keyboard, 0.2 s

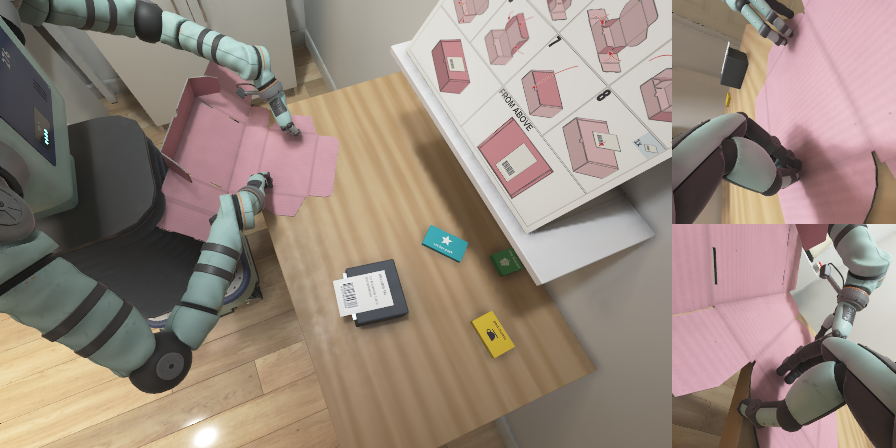R -176 750 394, 18 97 15, -1 -15 99, 45, tips 31 9 103, 18 66 105, 3 66 105. L -113 749 597, 35 93 14, -36 0 93, 0, tips 11 -33 103, 19 -39 105, 3 -40 105. Base. Camera 1506, 1 92 39, 100 -1 0

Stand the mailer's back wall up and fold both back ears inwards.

R> a2 x15 thumb 0 1 0
